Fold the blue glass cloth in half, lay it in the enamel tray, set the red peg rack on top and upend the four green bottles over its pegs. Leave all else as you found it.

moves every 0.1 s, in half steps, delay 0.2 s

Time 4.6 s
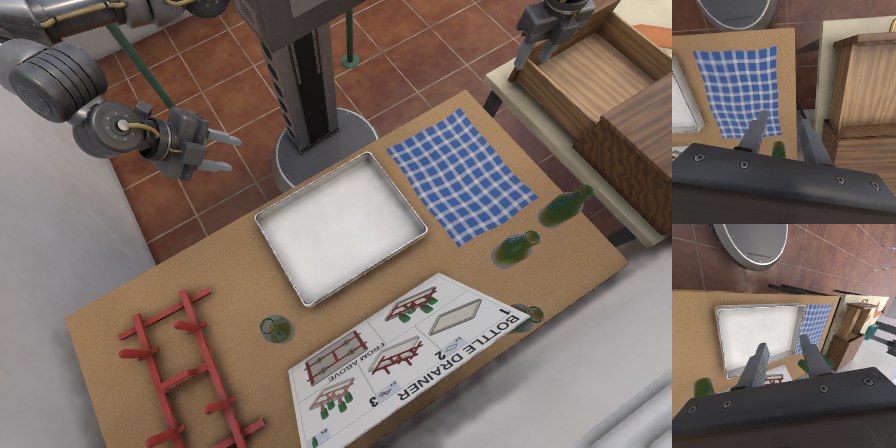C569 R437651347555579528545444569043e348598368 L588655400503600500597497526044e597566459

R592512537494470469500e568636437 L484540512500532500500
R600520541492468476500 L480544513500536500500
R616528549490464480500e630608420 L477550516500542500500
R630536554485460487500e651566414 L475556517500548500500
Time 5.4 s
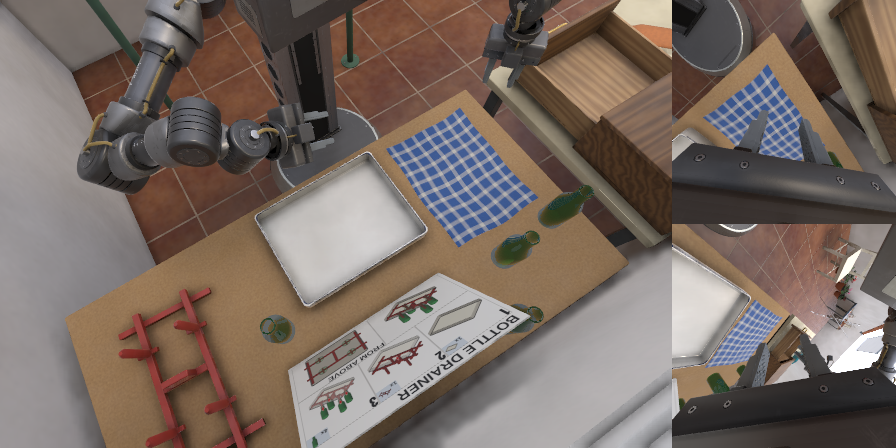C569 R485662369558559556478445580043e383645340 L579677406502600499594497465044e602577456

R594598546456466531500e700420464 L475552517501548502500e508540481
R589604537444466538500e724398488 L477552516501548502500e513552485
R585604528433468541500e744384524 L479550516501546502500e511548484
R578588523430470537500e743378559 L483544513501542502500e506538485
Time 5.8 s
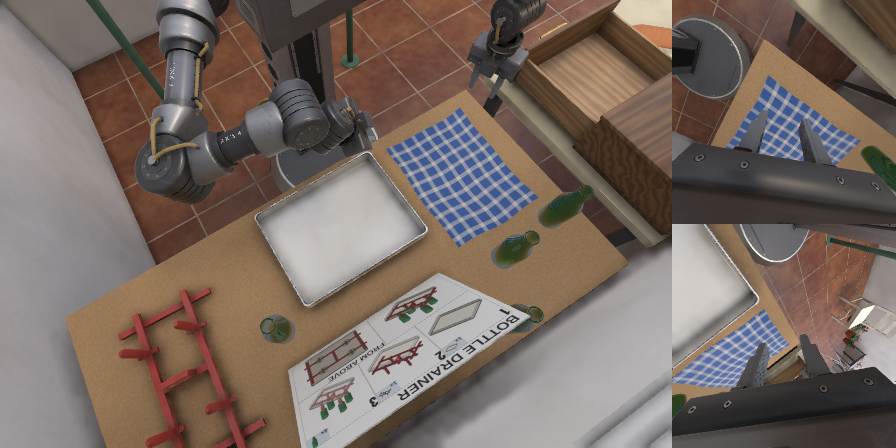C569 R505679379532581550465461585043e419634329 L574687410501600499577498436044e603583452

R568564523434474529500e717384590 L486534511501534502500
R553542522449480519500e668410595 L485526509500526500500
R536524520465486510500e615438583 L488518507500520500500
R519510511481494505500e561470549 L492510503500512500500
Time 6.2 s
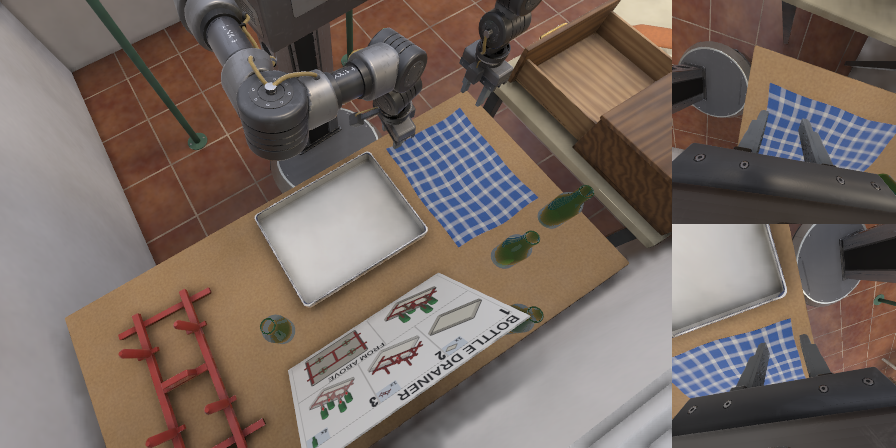C569 R520696384504599512453491588043e465612339 L571696412500600500557500418044e605591449

R506504505e526490520
R500502500500500500500e506502505
Re500502500
hold
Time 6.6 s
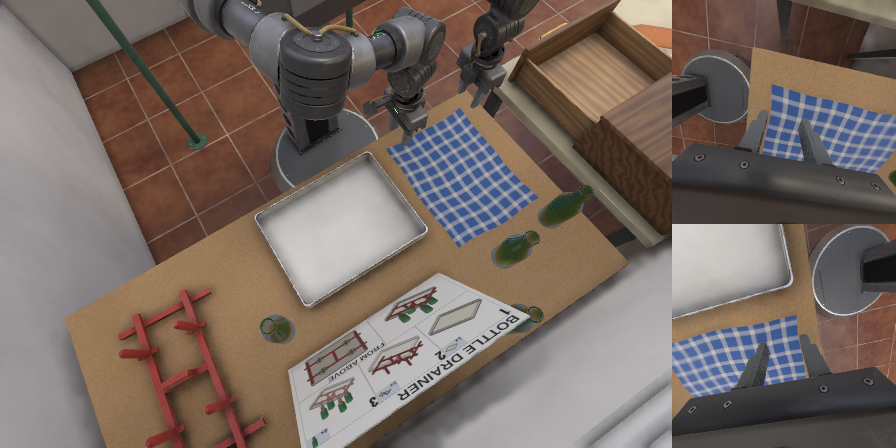C569 R524698386500600500450500586043e481604350 L570698413500600500550500414044e605593448

R501508502 L501508502
R503534500 L503532500
R504560502 L504560499e512566493
R507582502 L504580499e514586492
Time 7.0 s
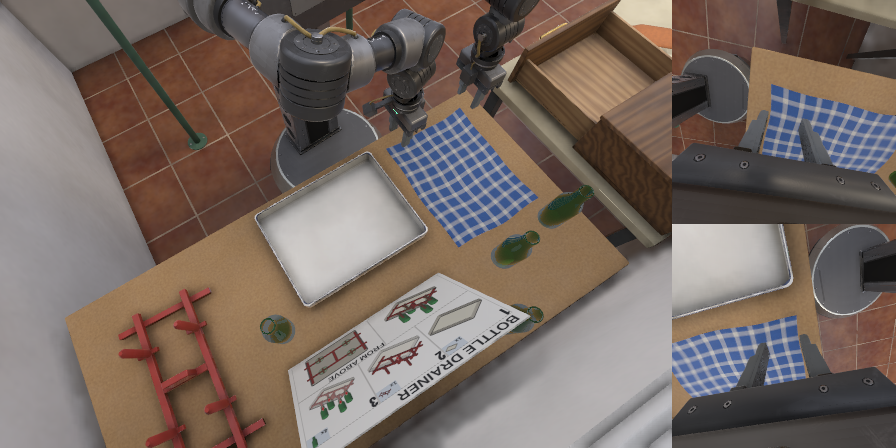C569 R524699386500600500450500586043e481604350 L570699413500600500550500414044e605593448

R507584502 L506584501
R504564502 L503564500
R500544500 L500546500
R500532500 L497532500
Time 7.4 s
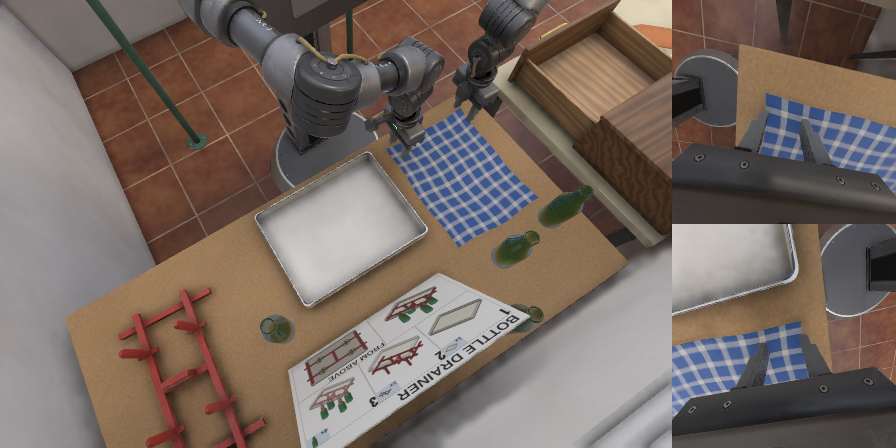C569 R525714386500600500450500586043e484615351 L571714413500600500551500414044e607607446

R498528501 L498526501e504530502
R500516500
L501508502
hold
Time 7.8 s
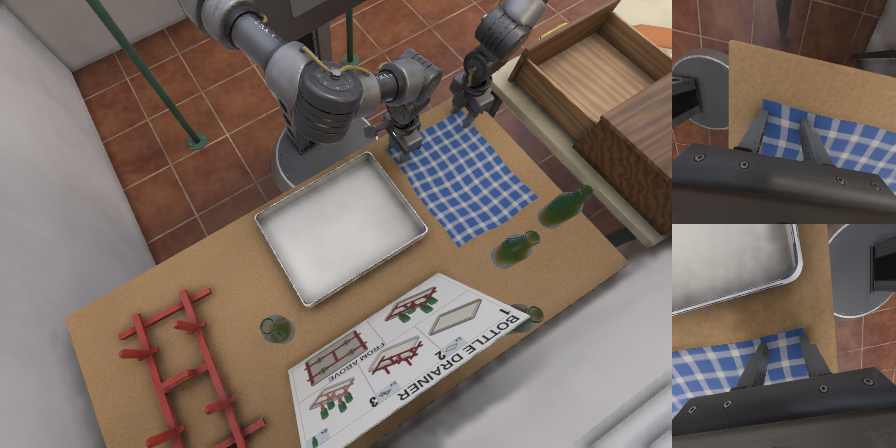C569 R525720386500600500450500586043e484621352 L570720413500600500551500414044e607614445

hold
R500506500500498500490 L501506502501498502490
R500504500500498500490 L501504502501498502490
R500504500501500502490 L502502499500500500490
R502504499500500500490 L501504502500500500490
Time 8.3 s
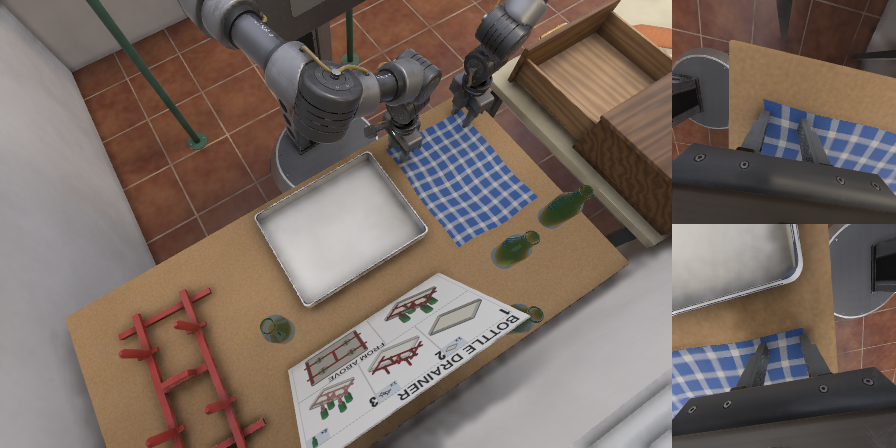C569 R525720386501600500449500586042e484621352 L570720413500600500551500414035e608615445

R502504499500500500490 L501504502500500500490
R500504500500500500490 L501502502500500500490
R500504500501500502490 L501504502500500500490
R500504500500500500491 L500504500500500500492
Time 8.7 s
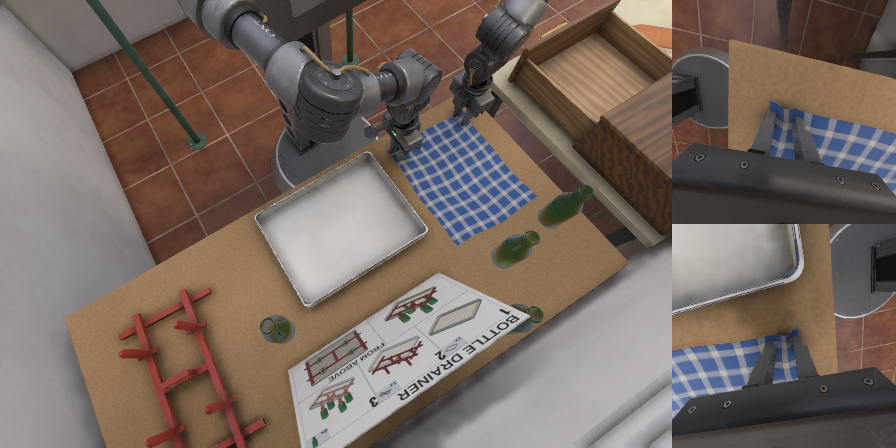C569 R525720386500600500449500586019e484621352 L571720413500600500551500414019e608615446

R500504500500500500492 L500502500502500499492
hold
R498504501501500502495 L500504500500500500495
hold
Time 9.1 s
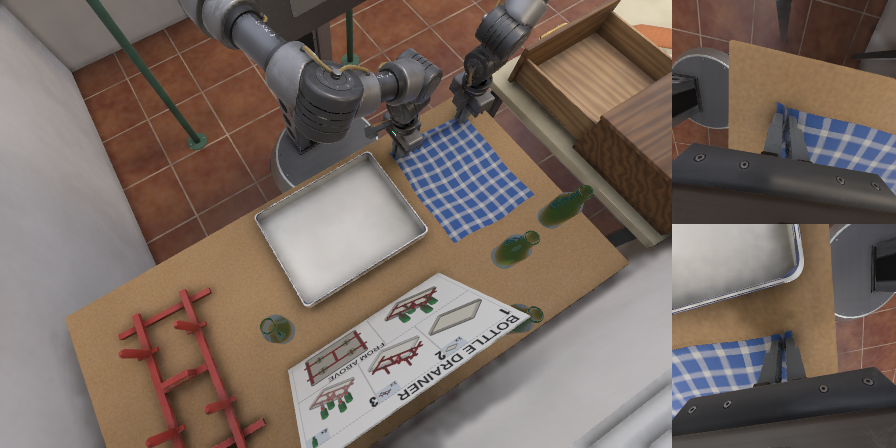C569 R525720386500600500449500586008e485621352 L571720413500600500551500414006e608614445

R500504500500500500500
R502494493 L504492495
R509476483499500498500e498472497 L511474484499500498500
R518452468495500496500 L520452470496500498500
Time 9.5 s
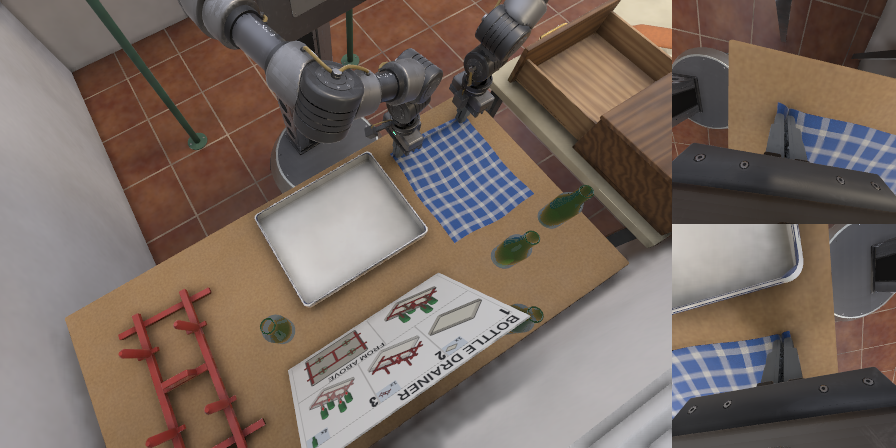C569 R525720386500600500449500586002e485621352 L571720413500600499551499414003e608615445

R525430458492500496500 L525432458492500496500
R529422450492500496500 L531422448491500495500
R533424441491500495500 L534422443491500495500
R537434433489500493500 L538432435491500495500
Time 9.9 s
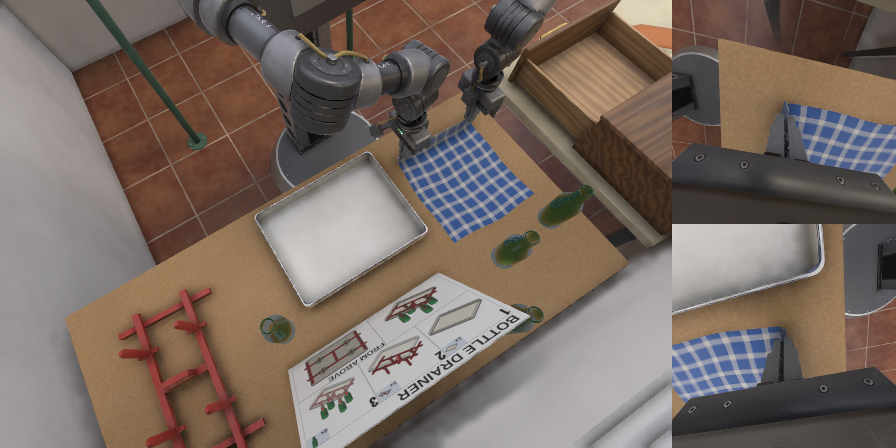C569 R529710379502600496449504586002e484614351 L574710406502600496551496414003e608608446

R541444425488500494500 L544444426489500493500e484458492
R547460420487500493500 L547462420488500491500
R551476415485500491500e505480509 L551478415485500491500
R551496412485500491500 L551496412485500491500
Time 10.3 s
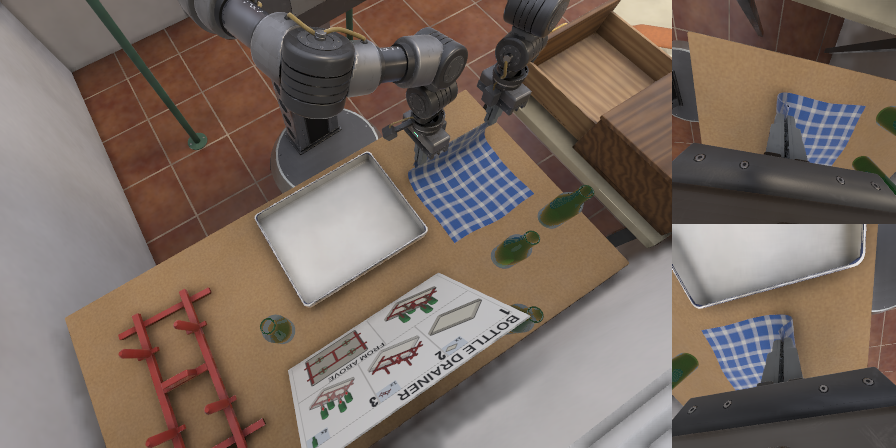C569 R537697366506599489449512585002e482604351 L582697393506599489550488414003e606599447

R553514411485500491500 L552514414485500491500
R549530419487500493500 L549530419485500491500
R542540427488500494500 L544540426488500491500
R537546436489500493500 L537546436489498493500
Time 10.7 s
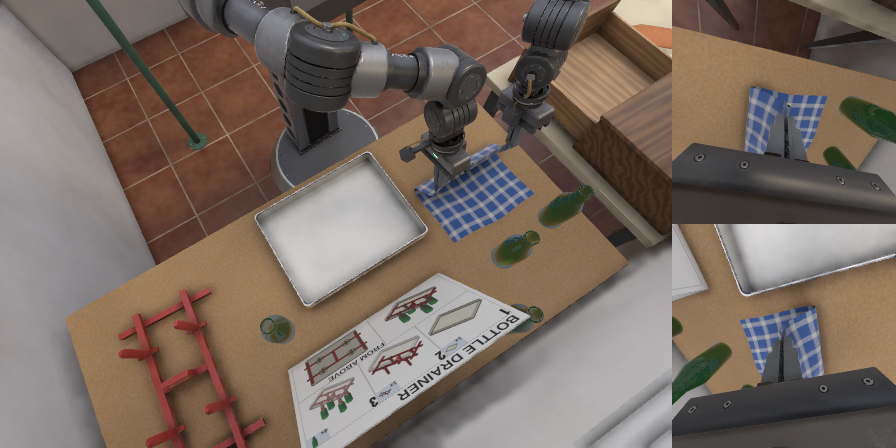C569 R547697349512597481450523584002e484603353 L593696376511597480549477416003e602600442

R533550444491500495500 L531550446491498495500
R528556451492500496500 L529554452492500496500e481544472
R527560456492500496500 L528560455494500495500
R525556460494500495500 L525556460495500496500
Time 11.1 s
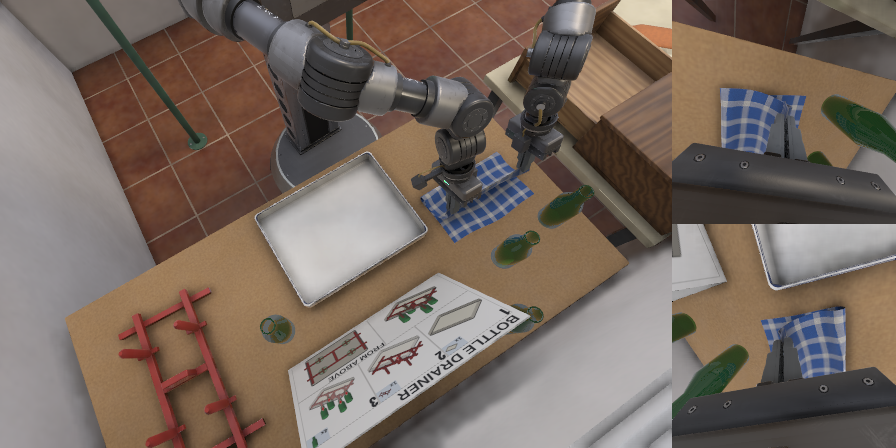C569 R554705336515596475451530582002e488611355 L600705363515595474549470418003e599609435

R520550467 L520552467495500496500
R514536476498500497540 L514534476496500498540
R507518487497500500540 L507516487499500498540
R504502492497500500540 L504500492499500498540
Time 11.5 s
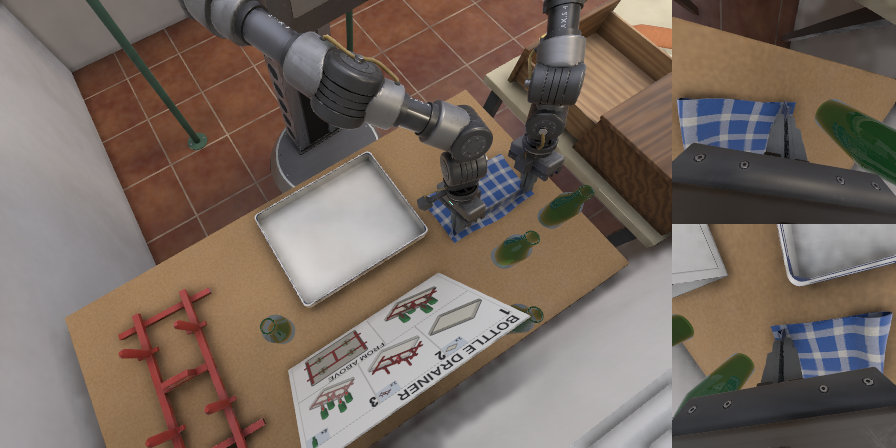C569 R559716329517594472452533581002e492622359 L605716355517594471548467419003e595618430

R504496495 L502498496499500498534
R500484500 L500484500
R495464509 L496464508
R482442529507502502500 L482442529506500505500
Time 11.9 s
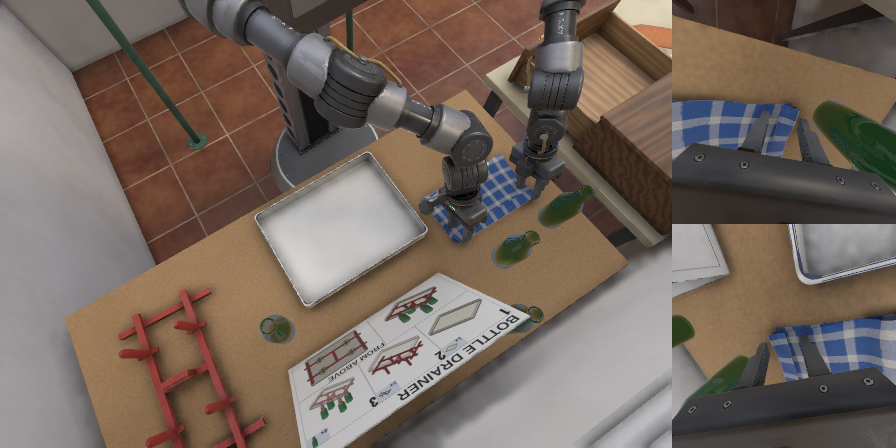C569 R560716327517594471452534581044e494625361 L606716354518594471548466419045e593620428

R464432561517502509500 L464432561516500511500
R451440586528500516500 L448440583528500516500e514436522
R442462601537498522500 L442460601536500520500e507446515
R446482590536500523500 L446480590536500520500
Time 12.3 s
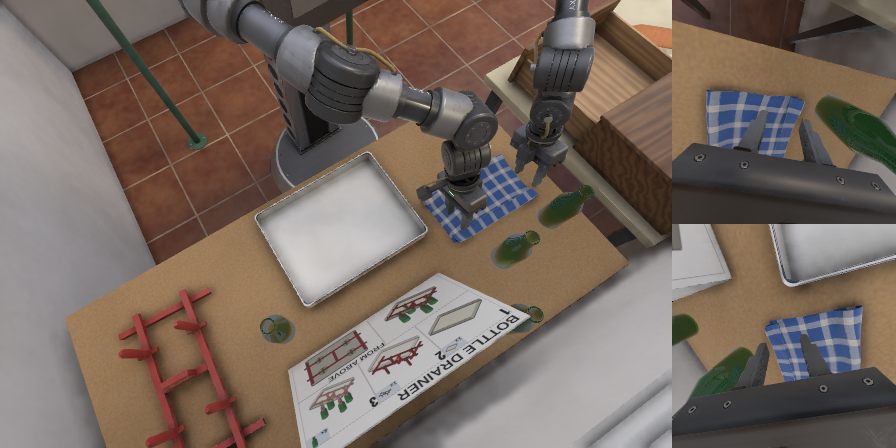C569 R555705335514596477451527583044e490616357 L601705362513596477549473417045e596612432

R457494571529500518500 L458494573529500518500
R474496545519500511500 L475496542520500512500
L489498521
hold
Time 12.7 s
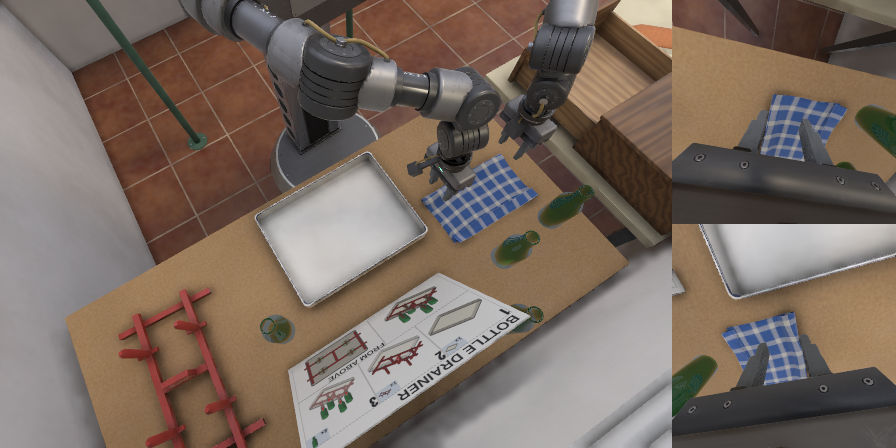C569 R546701351502600497449503586044e488611355 L592701378501600497551497414045e598604434

R498500501
hold
R500502500 L499504498
R499520498500502500500 L499522496
R497542500 L498542491500502500500
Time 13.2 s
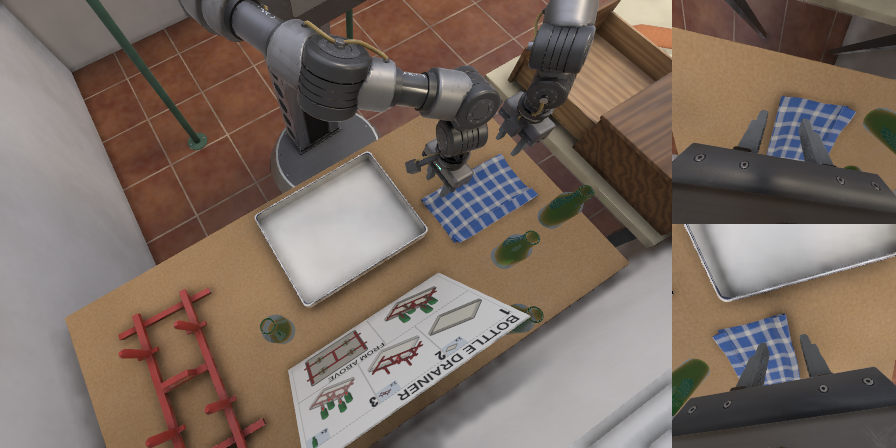C569 R545701352500600500449500586044e487611355 L591701379500600500551500414045e597604434

R497562500501504502500 L499560488500504500500
R499566498e511542507 L499564488
R500554500500502500500e506532508 L499556493500502500500
R498538501e505520504 L500542497
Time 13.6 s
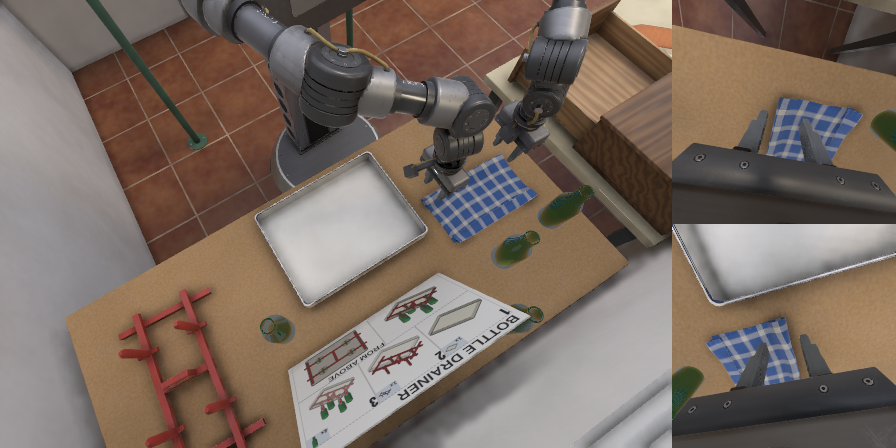C569 R545708352500600500450500587044e488616355 L590708378500600500550500413045e596609432

R498528501e502518503 L499528498
R498526501 L497526500
R500516500 L500516500
hold
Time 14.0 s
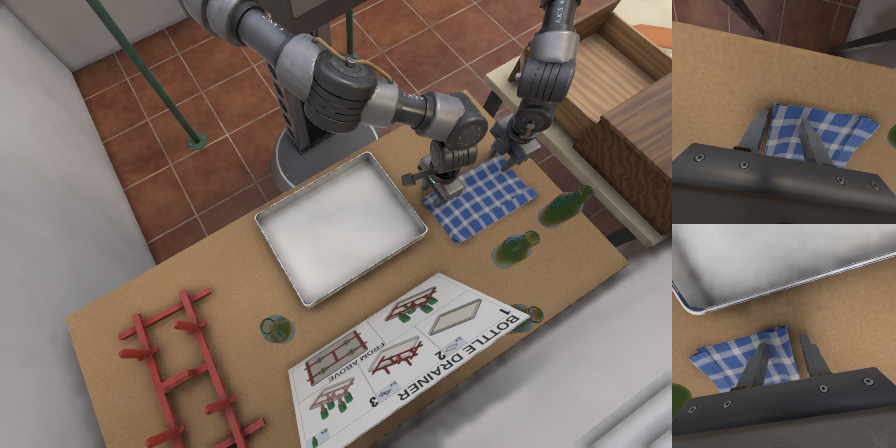C569 R545717352500600500451500587044e489621356 L590717377500600500549500413045e594616430

hold
R500502500500500500486 L500502500500500500485
hold
hold
